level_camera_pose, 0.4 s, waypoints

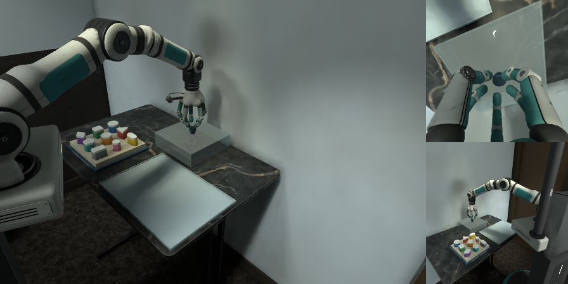R -68 579 1127, 0 100 -1, 46 1 89, 38, tips 0 -27 146, 25 -8 146, 15 22 147, -16 22 146, -26 -9 147. Base. Camera 1455, 2 51 86, 100 -4 0
R483645532500600499546501589038t500500500i500500500m500500500r500500500l500500500 B500500500

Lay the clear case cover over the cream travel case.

R484651533500600500546500589038r500500499
